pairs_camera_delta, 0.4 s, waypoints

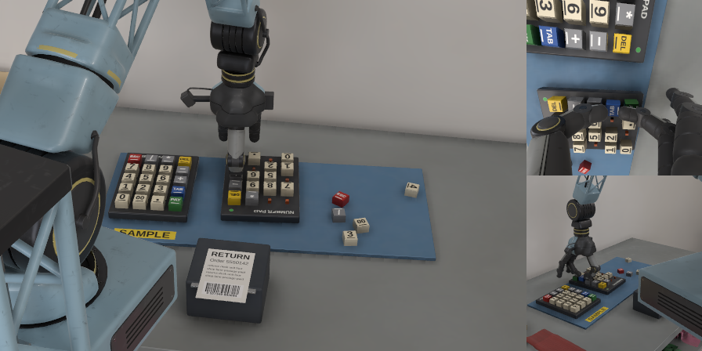R -50 -28 1667, -3 80 59, 2 -59 81, 15, tips 0 -22 159, 30 95 176, 0 16 161, -30 95 176. Camera 998, 3 -81 -58

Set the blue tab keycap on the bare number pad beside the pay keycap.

position x=+0 y=+1 z=+1 grip=-14 thumb thumb_x=+0 thumb_y=+7 thumb_z=-4 index index_x=+0 index_y=+1 index_z=+0 middle middle_x=+0 middle_y=-11 middle_z=-6 ring ring_x=+0 ring_y=+0 ring_z=+0
